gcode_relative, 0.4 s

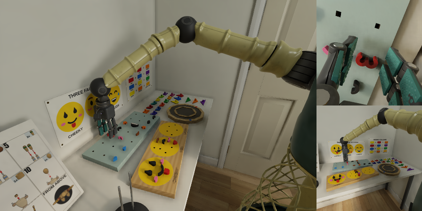R 893 -388 61, 0 0 -100, 84 -54 0, 48. Base. Camera 751 277 510, -15 -89 -43, -99 16 0

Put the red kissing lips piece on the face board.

G91 G1 X-0.3 Y-1.4 Z-15.1
